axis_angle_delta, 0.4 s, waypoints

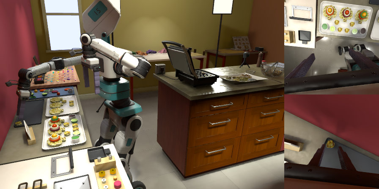R 666 -24 66, 28 1 -96, 6 -100 0, 48. L 330 340 277, 0 0 -100, 0 -100 0, 128. Base. Camera 749 1414 648, -54 -77 -34, -82 57 0

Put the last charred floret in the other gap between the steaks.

right position: 1.1 0.5 -0.6; rotation: 0.03 -0.50 0.86 3.5
left position: 0.0 0.0 0.0; rotation: -0.97 0.26 -0.01 0.1
base: 0.0 0.0 0.0
